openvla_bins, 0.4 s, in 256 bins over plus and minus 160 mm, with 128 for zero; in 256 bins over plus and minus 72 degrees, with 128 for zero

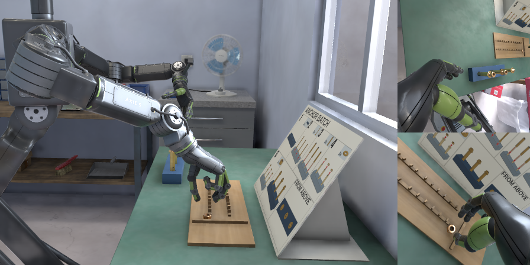R 20 158 969, -3 97 23, 99 -1 16, 30, tips 15 24 124, 24 70 125, 6 69 125, -10 40 66, -21 39 60. L -92 -100 1535, -48 52 -71, -73 -69 -2, 96, tips 15 12 123, 21 -106 124, 4 -106 125, -13 -107 122, -28 -104 102. Base. Camera 441, 2 -97 -23

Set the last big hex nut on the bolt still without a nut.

129 146 132 128 128 128 80 128 128 128 128 128 128 128 128 128 128 128 128 128 128 128 128 128 128 128 128 128 255 128 128 128 128 128 128 128 128 128 128 128 128 128 128 128 128 128 128
